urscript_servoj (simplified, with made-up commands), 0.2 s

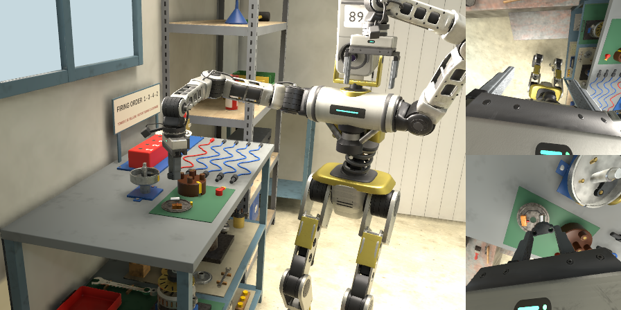R joints 110 55 -116 73 -76 83 50, 510 -405 956, 0 0 -100, -59 -81 0, 43. L joints 157 26 -112 87 148 -105 57, 323 110 1273, 0 0 -100, 0 -100 0, 110. Torso joints 385. Base. Camera 1586 424 1455, -82 -48 -31, -51 86 3
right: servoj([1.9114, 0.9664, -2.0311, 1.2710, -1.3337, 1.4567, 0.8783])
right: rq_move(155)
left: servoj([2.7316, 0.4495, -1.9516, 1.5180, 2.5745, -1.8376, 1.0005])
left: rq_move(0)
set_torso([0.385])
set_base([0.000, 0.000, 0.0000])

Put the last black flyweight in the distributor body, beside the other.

right: servoj([1.9192, 0.9837, -1.9921, 1.0928, -1.3482, 1.5440, 0.2958])
right: rq_move(174)
